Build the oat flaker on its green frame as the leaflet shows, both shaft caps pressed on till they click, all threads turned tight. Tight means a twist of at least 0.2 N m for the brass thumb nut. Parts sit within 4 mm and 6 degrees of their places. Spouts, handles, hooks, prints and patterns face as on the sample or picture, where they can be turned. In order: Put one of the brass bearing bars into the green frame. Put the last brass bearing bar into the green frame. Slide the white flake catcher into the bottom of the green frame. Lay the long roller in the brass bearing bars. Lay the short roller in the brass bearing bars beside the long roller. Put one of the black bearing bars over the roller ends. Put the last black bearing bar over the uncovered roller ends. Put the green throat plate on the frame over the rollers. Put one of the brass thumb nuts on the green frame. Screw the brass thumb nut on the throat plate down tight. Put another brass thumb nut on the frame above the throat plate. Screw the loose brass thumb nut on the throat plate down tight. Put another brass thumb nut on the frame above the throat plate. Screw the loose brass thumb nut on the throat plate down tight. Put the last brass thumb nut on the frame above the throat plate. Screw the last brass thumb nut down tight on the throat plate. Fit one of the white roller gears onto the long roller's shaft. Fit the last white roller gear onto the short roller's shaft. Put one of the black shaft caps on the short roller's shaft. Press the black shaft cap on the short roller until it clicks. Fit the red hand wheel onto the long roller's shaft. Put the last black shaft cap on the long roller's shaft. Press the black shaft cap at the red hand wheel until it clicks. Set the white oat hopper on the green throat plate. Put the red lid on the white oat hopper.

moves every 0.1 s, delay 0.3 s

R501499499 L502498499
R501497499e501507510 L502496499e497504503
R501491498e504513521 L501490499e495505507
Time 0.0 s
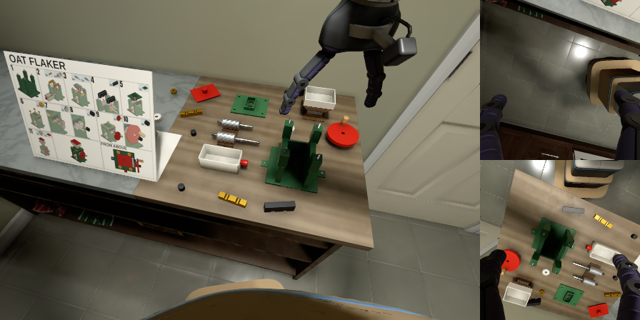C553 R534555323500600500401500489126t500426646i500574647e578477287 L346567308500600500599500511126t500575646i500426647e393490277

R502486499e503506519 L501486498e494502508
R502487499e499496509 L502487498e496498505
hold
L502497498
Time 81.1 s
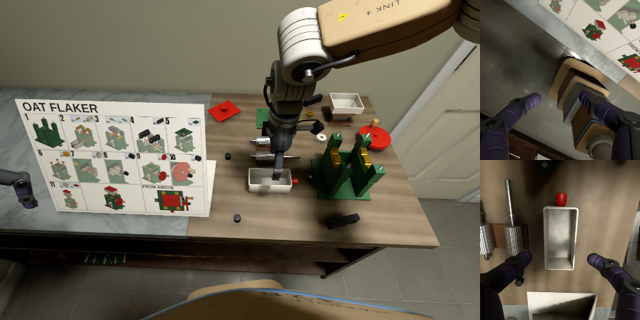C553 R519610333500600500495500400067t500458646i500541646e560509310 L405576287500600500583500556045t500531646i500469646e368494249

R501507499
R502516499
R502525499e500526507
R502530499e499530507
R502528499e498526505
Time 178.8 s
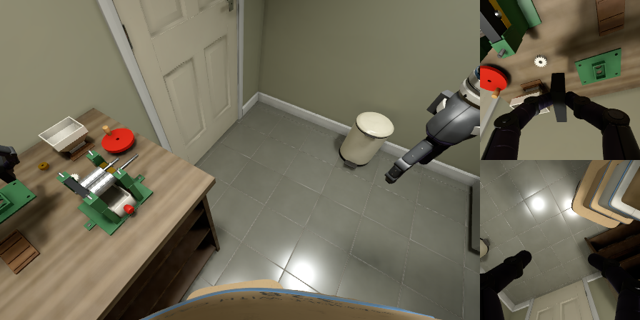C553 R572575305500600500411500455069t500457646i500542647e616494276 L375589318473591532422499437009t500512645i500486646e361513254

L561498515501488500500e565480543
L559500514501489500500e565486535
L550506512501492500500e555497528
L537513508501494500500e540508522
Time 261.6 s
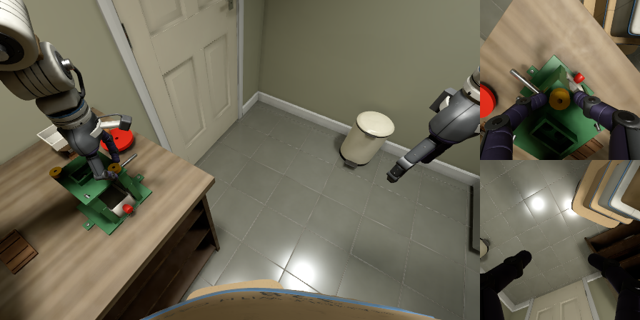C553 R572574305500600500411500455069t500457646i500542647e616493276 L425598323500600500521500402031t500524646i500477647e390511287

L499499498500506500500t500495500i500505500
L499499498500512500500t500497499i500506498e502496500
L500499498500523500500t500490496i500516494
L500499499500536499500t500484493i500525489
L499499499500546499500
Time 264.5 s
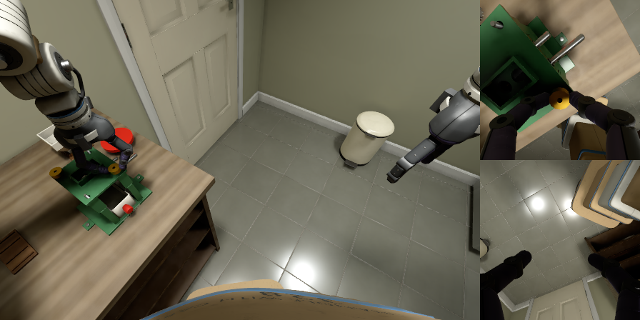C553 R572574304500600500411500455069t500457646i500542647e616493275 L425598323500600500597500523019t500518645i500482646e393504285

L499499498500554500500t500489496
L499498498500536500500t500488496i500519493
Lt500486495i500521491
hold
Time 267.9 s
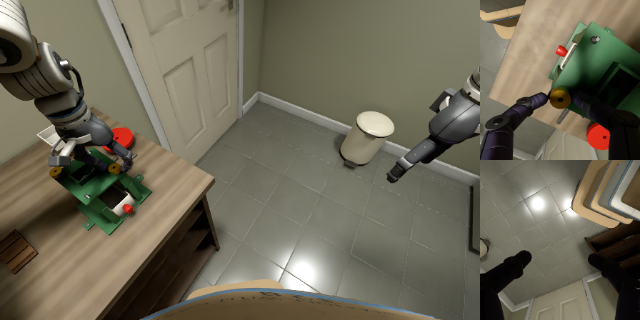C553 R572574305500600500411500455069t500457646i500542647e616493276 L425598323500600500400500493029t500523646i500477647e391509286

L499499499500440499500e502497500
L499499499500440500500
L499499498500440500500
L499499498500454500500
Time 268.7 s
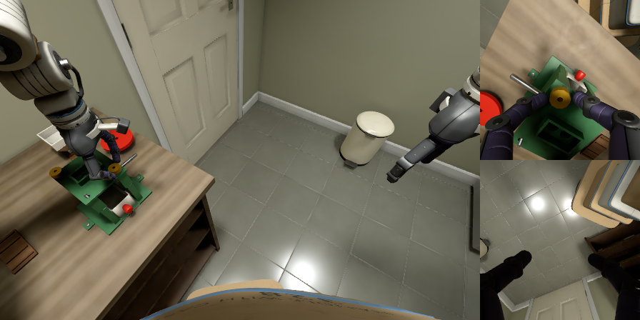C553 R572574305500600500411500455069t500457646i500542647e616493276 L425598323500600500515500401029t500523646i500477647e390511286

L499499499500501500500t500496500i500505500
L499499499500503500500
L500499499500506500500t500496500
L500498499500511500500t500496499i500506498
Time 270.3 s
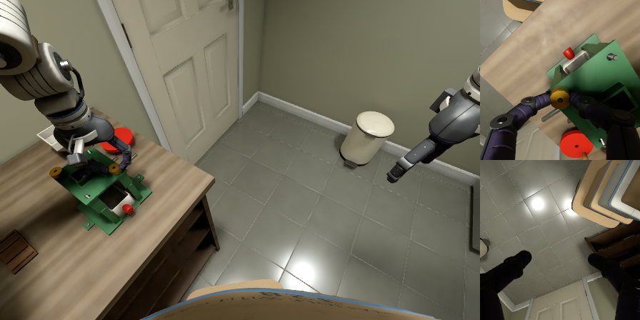C553 R572574305500600500411500455069t500457646i500542647e616493276 L425598323500600500401501488018t500518645i500483645e392504285

L500498499501558500500
L500498499501558500500t500484493i500524489e500502501
L500498499501559500500i500523490
L500498499500558500500t500485494e502500501
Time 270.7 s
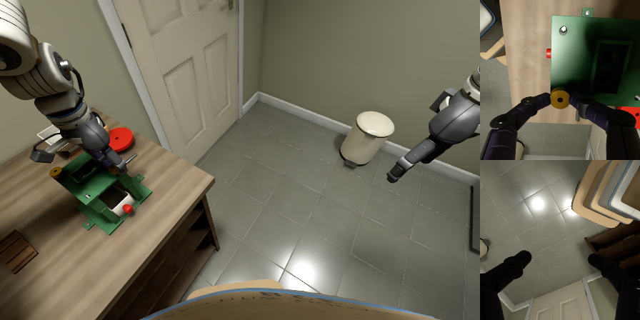C553 R572574305500600500411500455069t500457646i500542647e616493276 L425598323500600500418500557018t500518645i500483646e393503285

L501498499500558500500i500522490e502502502
L501499499500558500500t500486494
L500498498501558500500e501501501
L501498498501559500500t500486495i500521491
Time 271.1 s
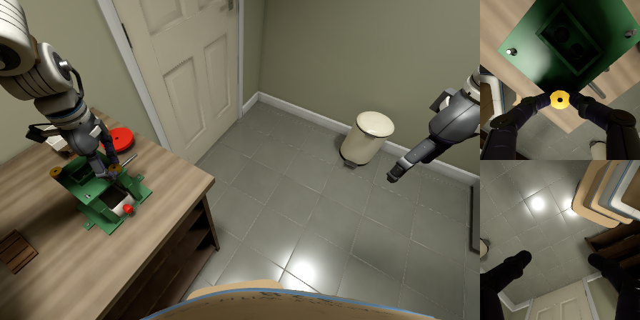C553 R572574305500600500411500455069t500457646i500542647e616493276 L425598323501600500487500599018t500518645i500483646e393503285

L501499498500558500500e500502501
L500498498500558500500
L500498498500558500500e501500501
L501499498501558500500t500487495i500519492e500502501
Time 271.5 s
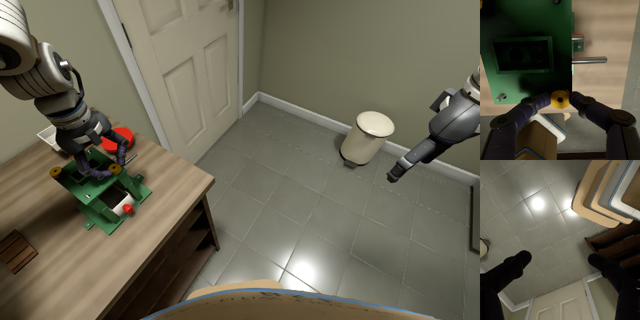C553 R572574305500600500411500455069t500457646i500542647e616493275 L425598323500600500572500570018t500518645i500483646e393503285

L501499498500559500500t500488495i500518493
L500498498500558500500t500490496i500517493
L500498498500558500500i500517494
L500499498500554500500i500516494
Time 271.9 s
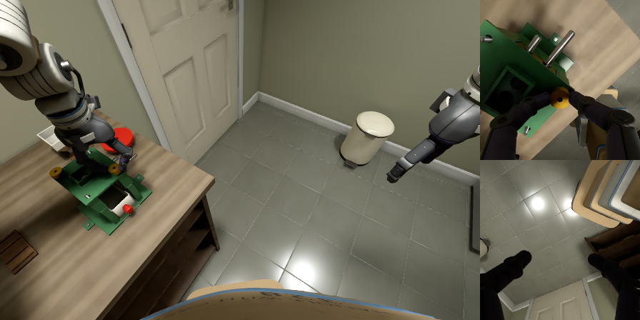C553 R572574304500600500411500455069t500457646i500542647e616493275 L425598323500600500600500493018t500517645i500482646e393503285

L500499498500535500500t500491496
L500499499500514500500
Li500515494
Li500517494
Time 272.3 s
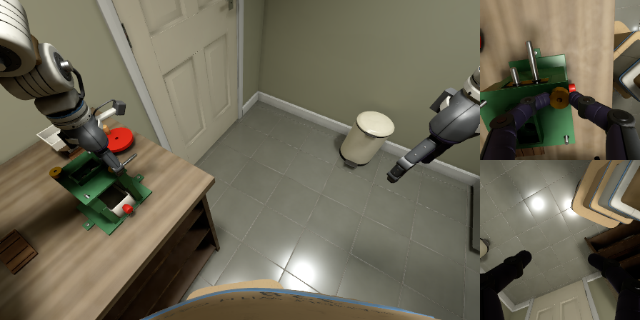C553 R572574305500600500411500455069t500457646i500542647e616493275 L425598323500600500572500430019t500517645i500482646e395501285

L500498498t500492497i500513495
L500498498500498499500t500497499i500505499
L500499498500494499500t500501500i500499500
L500499499500483500500t500503500i500497500
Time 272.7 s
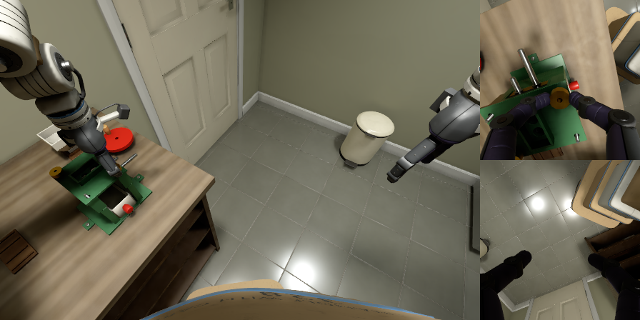C553 R572574305500600500411500455069t500457646i500542647e616493276 L425598323500600500562500422019t500518645i500482646e395500285

L500499499500470500500t500504500i500497500
L499499499500457500500
L499499499500447500500t500501500
L499499499500442500500
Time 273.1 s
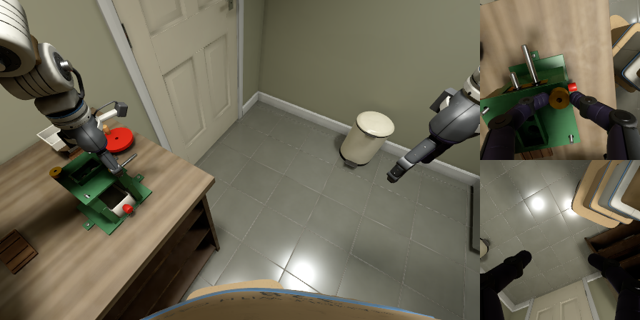C553 R572574305500600500411500455069t500457646i500542647e616493276 L425598323500600500575500433024t500520645i500480647e395501285

L499499499500441500500t500501500i500499500e498507502
L499499498500440500500
L500498498500441500500
L499498498500441500500t500501501i500499500
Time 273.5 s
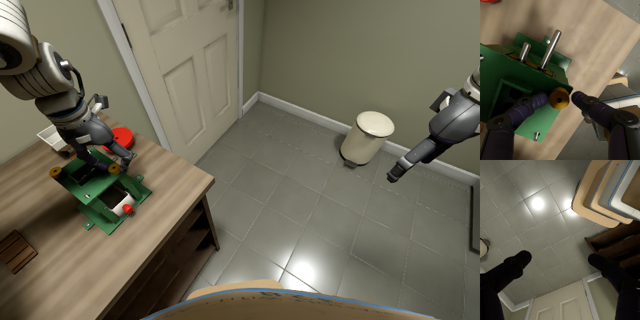C553 R572574305500600500411500455069t500457646i500542647e616493276 L425598324500600500599500514027t500522645i500478647e392505285

L499499499500441500500
L499499499499442500500e500506503
L500499499499441500500e503500502
L500499499500442500500
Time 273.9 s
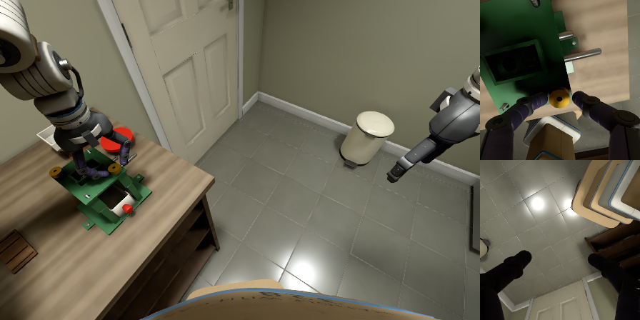C553 R572574305500600500411500455069t500457646i500542647e616493276 L425598323500600500564499577029t500523646i500477647e391508286

L500499498500441500500e502500501
L499499498500441500500
L500498499500441500500e501501501
L500499499500441500500e503498501
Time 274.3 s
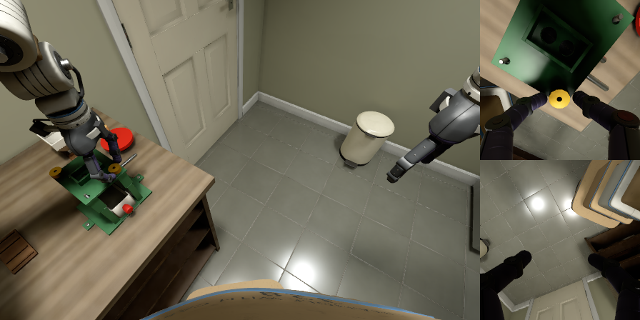C553 R572574305500600500411500455069t500457646i500542647e616493276 L425598323500600500485500599030t500524646i500477647e390509286

L499499499500441500500
L499499498500440500500e502499501
L499499498500442500500
L500498499500442500500e501501501
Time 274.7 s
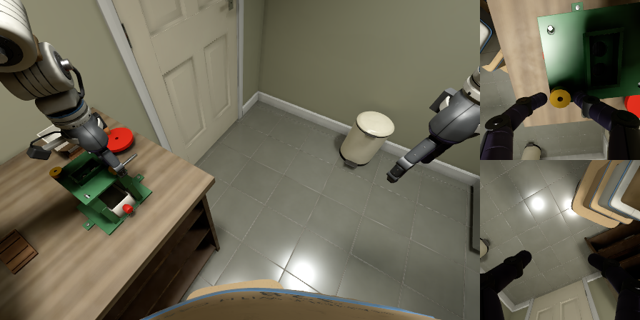C553 R572574305500600500411500455069t500457646i500542647e616493276 L425598324500600500410500544030t500524646i500477647e390509286

L500499499500441499500e502500501
L500499499500441499500
L499499498500441500500e502500501
L499499498500442500500e503498501
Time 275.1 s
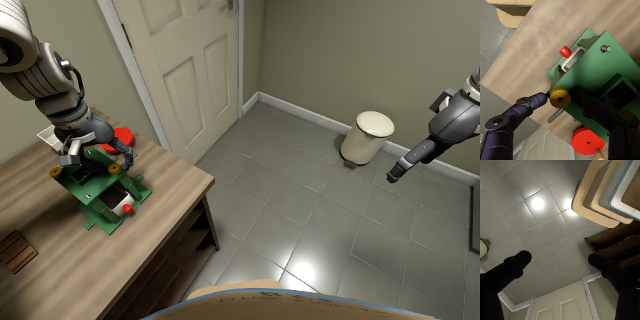C553 R572574305500600500411500455069t500457646i500542647e616493276 L425598323500600500404500472030t500524646i500477647e390509286

L500498499500442500500
L500499499500441500500
L499499499500444500500e501501501
L499499498500465499500
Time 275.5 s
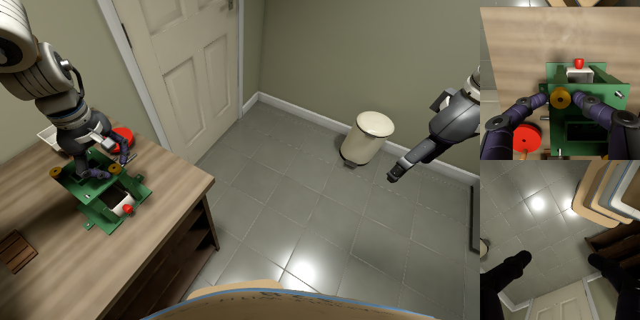C553 R572574305500600500411500455069t500457646i500542647e616493276 L425598323500600500457500410030t500524646i500477647e391509286

L500498498500486499500
hold
hold
hold
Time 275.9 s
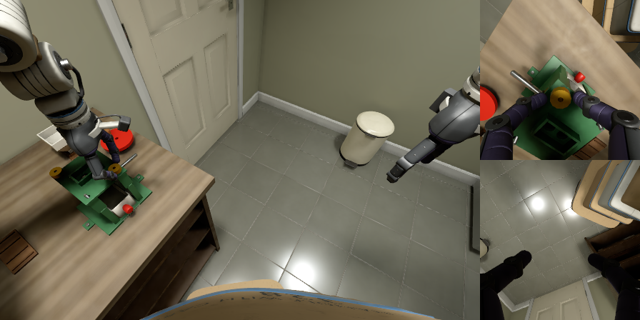C553 R572574305500600500411500455069t500457646i500542647e616493276 L425598323501600500519500402030t500524646i500477647e390510286

hold
L499499499500501500500t500495500i500505500
L499499499500502500500
L500499498500506500500t500498500i500502500
L500499498500512500500t500493497i500510496
L500499499501523500500t500487494i500519492e504494500
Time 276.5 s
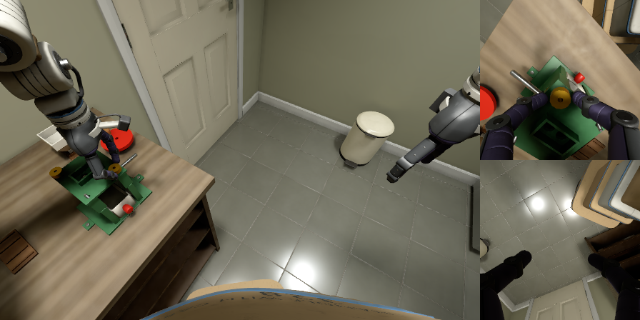C553 R572574305500600500411500455069t500457646i500542647e616493276 L425598324501600500518500402026t500521646i500479647e390510286

L500499499501535500500t500484493i500523489
L500498499500546500500t500481491i500527487
L499498499500554501500t500479491i500528486
L500498499501557500500t500478490i500530485e506492500
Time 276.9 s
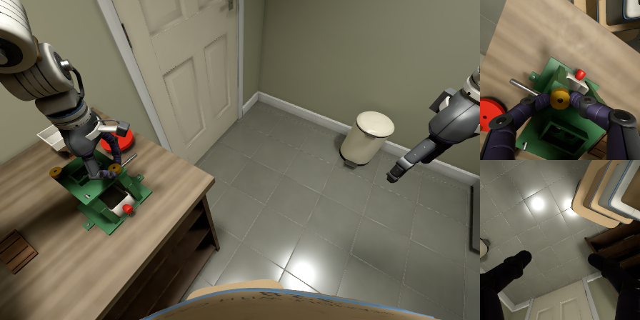C553 R572574305500600500411500455069t500457646i500542647e616493276 L425598323500600500494500400019t500518645i500483645e391509286

L500498499501558500500
L500498499500557500500
L500498499500558500500
L500498499500558500500t500479491i500529486
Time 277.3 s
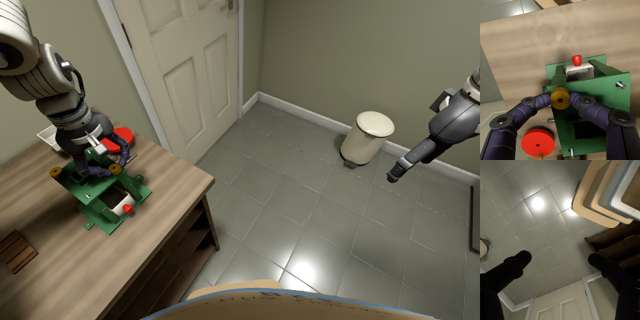C553 R572574305500600500411500455069t500457646i500542647e616493276 L425598323500600500426500433018t500518645i500483645e392506286

L500498499500558500500e500502501
L500498499500558500500
L500498499500558500500t500480492i500527487e500502501
L500498499501558500500
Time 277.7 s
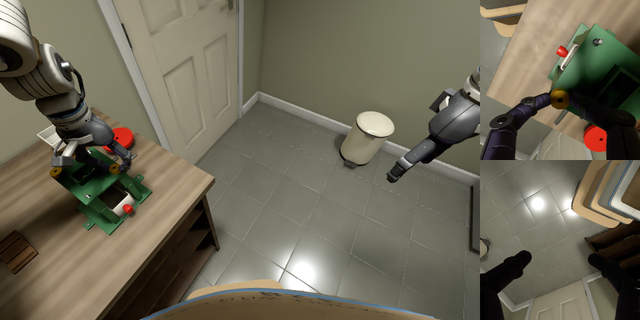C553 R572574305500600500411500455069t500457646i500542647e616493276 L425598323500600500400500510018t500518645i500483645e394503285

L500498499501557500500t500482492i500525488e501501501
L500498499500557500500t500484493i500523490e501503502
L500498499500558500500t500485494i500521491
L500498499500558500500t500486494i500520491e501501501
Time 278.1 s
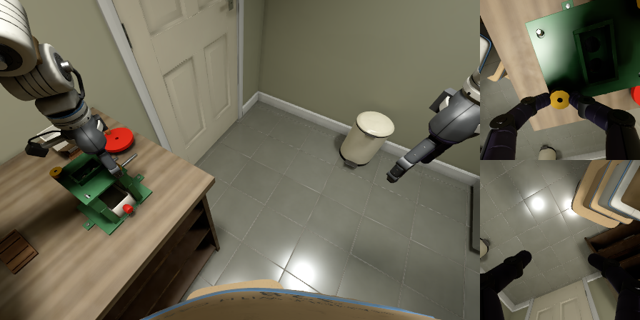C553 R572574305500600500411500455069t500457646i500542647e616493276 L425598323500600500449500586018t500518645i500483646e393503285

L500498498500558500500t500487495i500520492
L500499498500558500500i500519492e501501501
L500498498501558500500t500488495
L500498498501558500500i500518493e501500501
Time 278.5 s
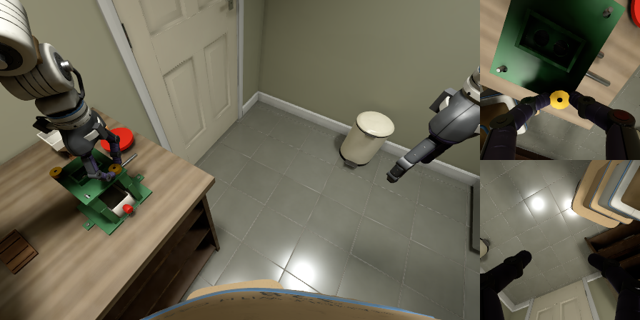C553 R572574305500600500411500455069t500457646i500542647e616493276 L425598323500600500519500598018t500518645i500483646e393504285

L500499498500557500500i500517493e501503502
L500499499500558500500
L500498499500557500500e501502501
L500498498500557500500
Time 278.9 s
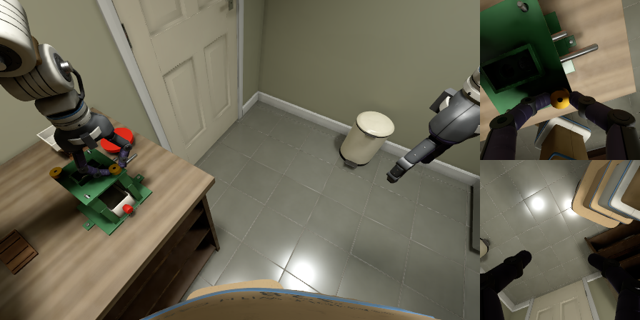C553 R572574305500600500411500455069t500457646i500542647e616493276 L425599323500600500590500543019t500518645i500483646e393504285

L500499498500558500500
L500498499500557500500i500519492
L499498499500554500500
L499498499500534500500
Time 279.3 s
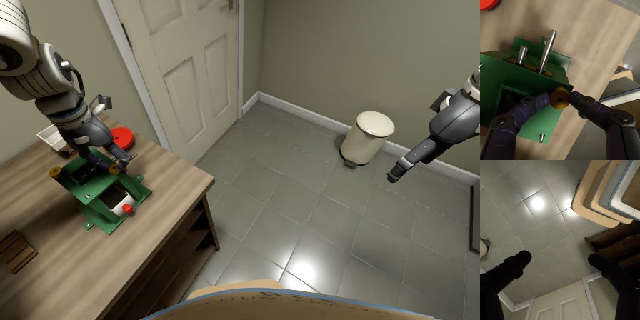C553 R572574305500600500411500455069t500457646i500542647e616493275 L425598323500600500593500462019t500518645i500482646e394503285

L499498499500513500500
hold
Lt500486495i500520492
hold
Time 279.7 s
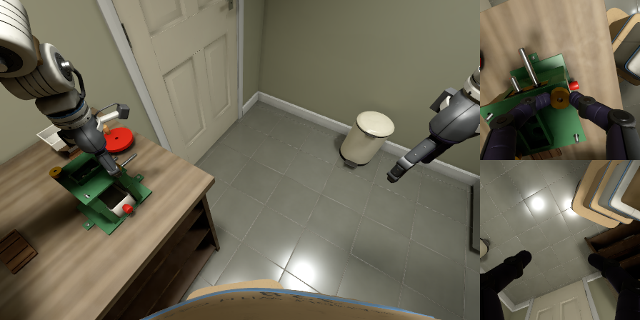C553 R572574305500600500411500455069t500457646i500542647e616493276 L425598323500600500562500422019t500518645i500483646e395501285

hold
Li500519492
L499498499t500487495i500517493
Lt500488496i500516494
Lt500489496i500515494
hold
L499498499t500489496i500514495
L499498499501499500500t500495498i500507498
L499498499501497500500t500499500i500501500
L499498499500489500500t500502500i500498500
L499499499500477500500t500504500i500496500
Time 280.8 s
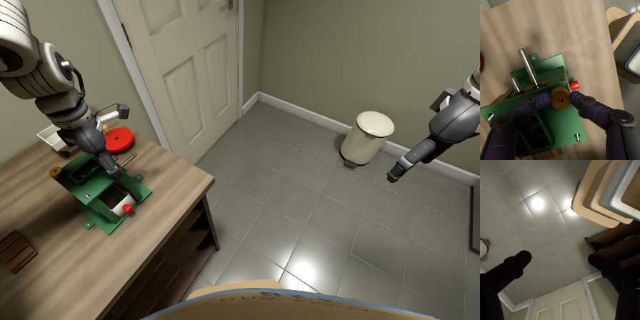C553 R572574305500600500411500455069t500457646i500542647e616493276 L425598324500600500562500422019t500519646i500483646e395501285

L499499499500464500500
L499499499500451500500
L500499498500444500500
L500499498500442500500i500499500
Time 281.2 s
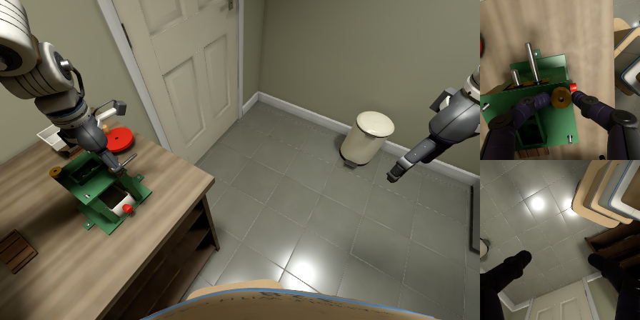C553 R572574305500600500411500455069t500457646i500542647e616493276 L425598324500600500584500445027t500523646i500480646e394502285

L500499498500441500500i500498500
L499499498500441500500
L499499498500440500500e498507502
L500499499501441500500
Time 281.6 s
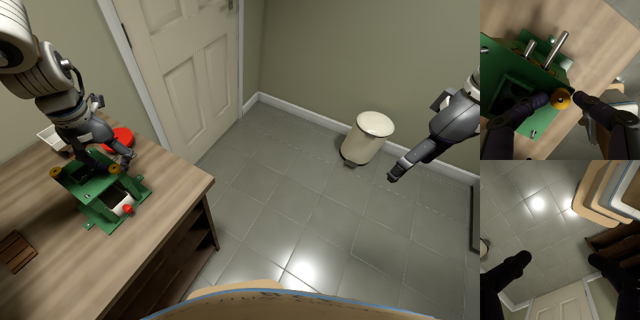C553 R572574305500600500411500455069t500457646i500542647e616493276 L425598324500600500599500513028t500524646i500479646e392505286

L500499499500442500500
L500499498500441500500e501501501
L500499499500440500500
L500498499500441500500e503498501
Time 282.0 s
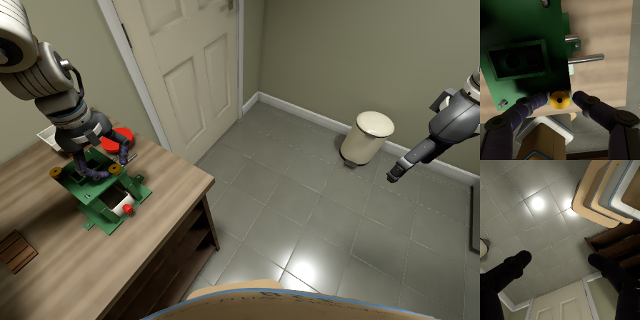C553 R572574305500600500411500455069t500457646i500542647e616493276 L425598324500600500556500583030t500524646i500477646e391508286

L499499499500442500500
L500499499500441500500e501501501
L500499498500441500500e502499501
L500498498500442500500
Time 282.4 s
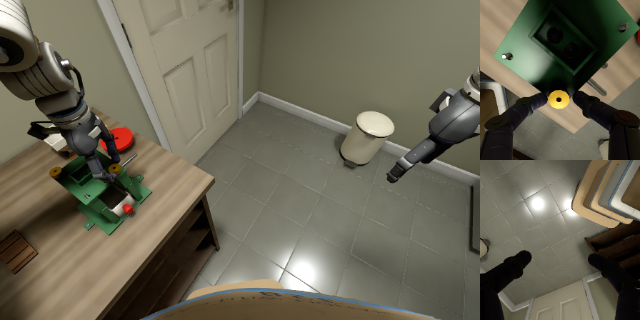C553 R572574305500600500411500455069t500457646i500542647e616493276 L425598324500600500464500593030t500524646i500477646e391509286

L499499499500442500500e501501501
L499499499500440500500e502500501
L500499499500441500500e502499501
L500499498500442500500e502497500
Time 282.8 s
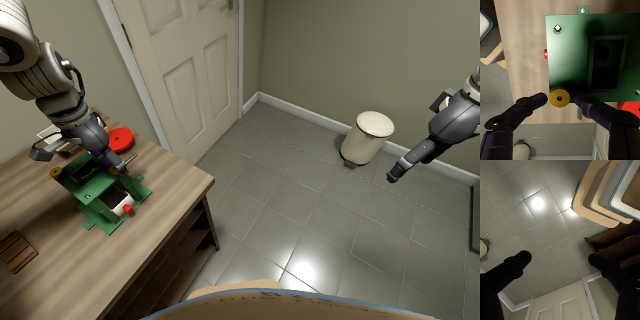C553 R572574305500600500411500455069t500457646i500542647e616493276 L425598324500600500406500535030t500524646i500477646e390510286

L499499498500442500500
L499499499500441500500e501501501
L499499499500441500500
L500498499501440500500e500503501
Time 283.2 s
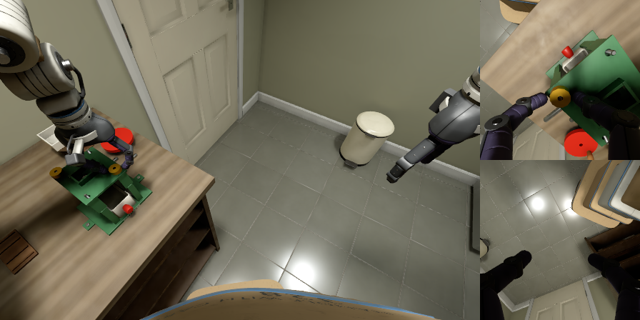C553 R572574305500600500411500455069t500457646i500542647e616493276 L425598324500600500412500453030t500524646i500477646e391509286

L500499498501441500500e501500500
L499499498500442500500e502500501
L499499499500453499500
L500499499500475499500
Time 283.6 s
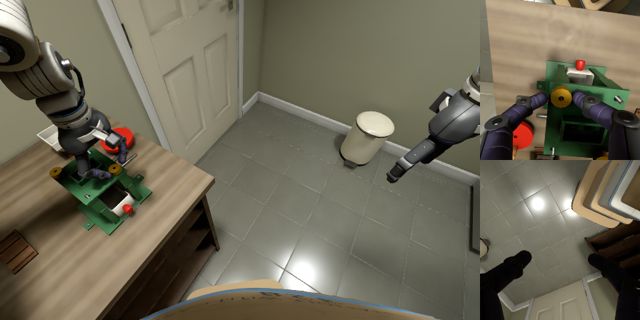C553 R572574305500600500411500455069t500457646i500542647e616493276 L425598324500600500467500406030t500524646i500477646e391510286

L499499498500493500500
hold
hold
L500499499
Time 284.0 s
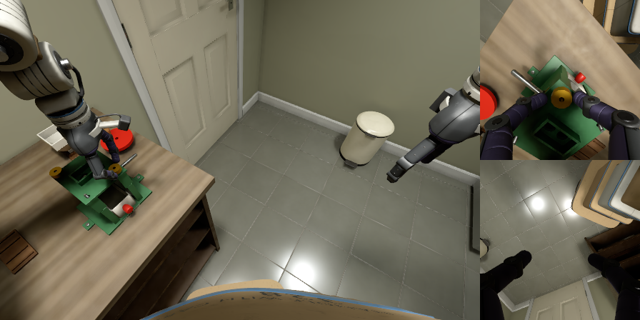C553 R572574305500600500411500455069t500457646i500542647e616493276 L425598324500600500520500402030t500524646i500477646e390510286

Lt500495500i500504500
L500499499500501500500
L500499498500503500500t500498500i500504500
L499499499500506500500t500496499i500504499
L499499499500511500500t500488495i500515494
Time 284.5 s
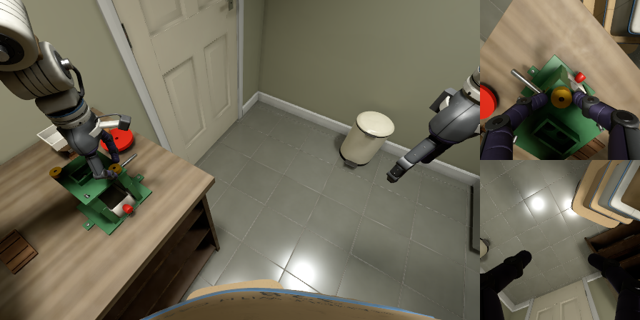C553 R572574305500600500411500455069t500457646i500542647e616493276 L425598324500600500519500402027t500522646i500478646e390510286

L500499499501523500500t500479491i500527487
L500499499501536500500t500476489i500530485e504493500
L500498499500547500500t500476489i500531484
L500498499500554500500t500476489
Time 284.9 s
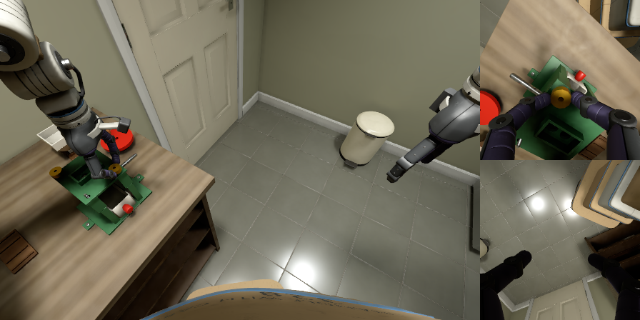C553 R572574305500600500411500455069t500457646i500542647e616493276 L425598324500600500507500400021t500520646i500483645e390510287

L500498499500556500500
L500498498500557500500i500529485e506490499
L500498498500558500500t500477490i500529486
L500498499500559500500
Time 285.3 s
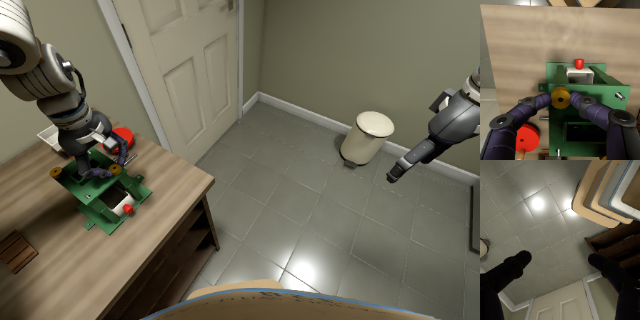C553 R572575305500600500411500455069t500457646i500542647e616493276 L425599324500600500434500425018t500519645i500484645e392507286

L500498499500558500500t500479490i500528486e503499501
L500498499500558500500t500480491i500527487
L500498499500557500500i500526488e500502501
L500498499500557500500t500481492
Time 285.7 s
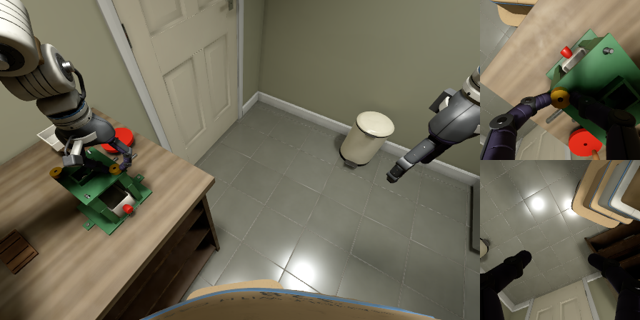C553 R572574305500600500411500455069t500457646i500542647e616493276 L425599323500600500400500499018t500518645i500483645e393504286

L500498499500558500500e500502501
L500498499501559500500i500526488
L500499499501557500500e500501500
L500498499500558500500
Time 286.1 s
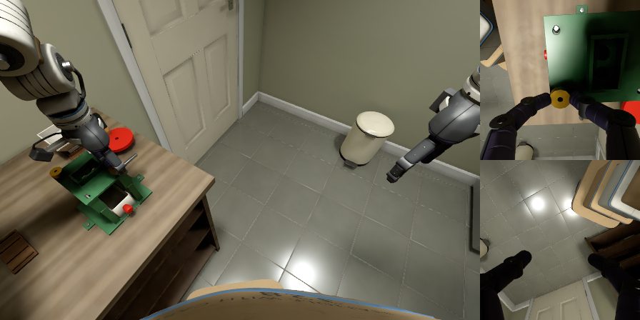C553 R572574305500600500411500455069t500457646i500542647e616493276 L425599323500600500425500566018t500518645i500483645e393504286

L500498499500558500500t500482493i500524489e502500501
L500498499500558500500t500483493e501502502
L500498499500559500500
L500499499500559500500t500484493i500523490e501501501
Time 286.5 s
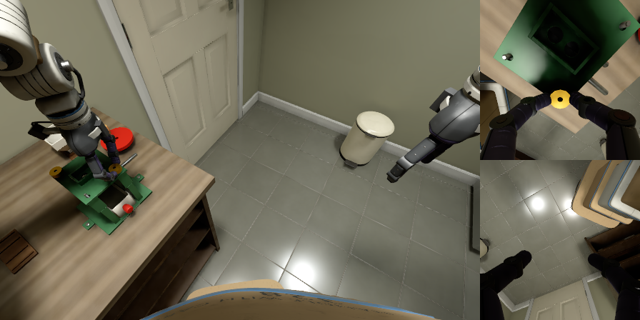C553 R572574305500600500411500455069t500457646i500542647e616493276 L425598323500600500507500600018t500518645i500483646e394503285

L500498499501558500500i500522490
L500498499501558500500t500485494i500522491e499503501
L500499499500558500500
L500499499500557500500e500502501
